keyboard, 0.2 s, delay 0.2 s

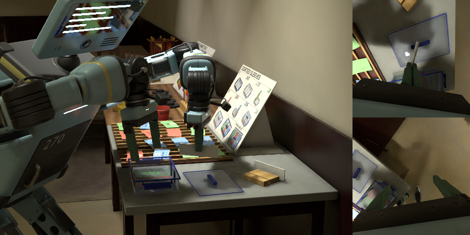R -81 438 1383, 16 98 -7, -43 0 -90, 110. L 70 518 1661, 1 100 0, -31 0 -95, 2. Base. Camera 625, 0 25 97, 100 0 0

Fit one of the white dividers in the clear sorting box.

L> a50 f2 w5 q9
